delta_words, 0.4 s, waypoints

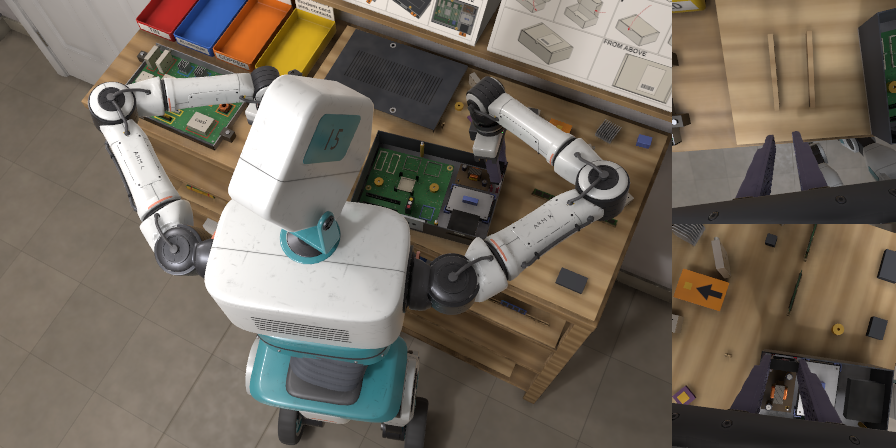R 238 1364 798, 20 98 -7, -34 0 -94, 39. L -249 1341 855, 0 100 -1, 91 0 -42, 26. Base. Camera 1448, -9 89 44, 100 10 0

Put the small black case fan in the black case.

R down 16 near 1 cw 1 close 10 L right 0
